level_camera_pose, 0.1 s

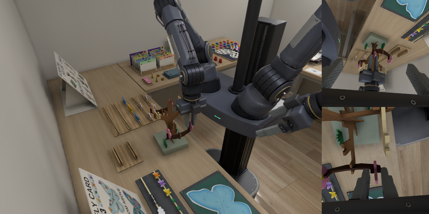R 99 557 661, 1 100 0, 92 -1 39, 19. L 310 417 486, -52 73 44, -64 0 -77, 110. Base. Camera 731, -2 58 81, 100 4 0
R525639415501600500592499539019 L578604371448573544436500423110 B500500500

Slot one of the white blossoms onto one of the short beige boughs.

hold
